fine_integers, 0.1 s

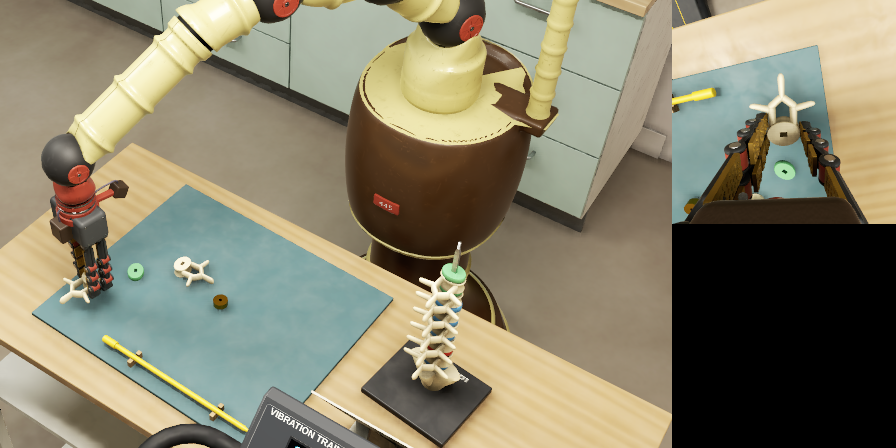R 746 -283 70, -1 0 -100, -18 -98 0, 38. Base. Camera 1500 678 1417, -60 -37 -72, -57 82 5
74563,-28283,6961,31256,-2774,-101,3760,0,0,0

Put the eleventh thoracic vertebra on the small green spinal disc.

74474,-28290,8177,31262,-2780,-169,3294,-9,5,0
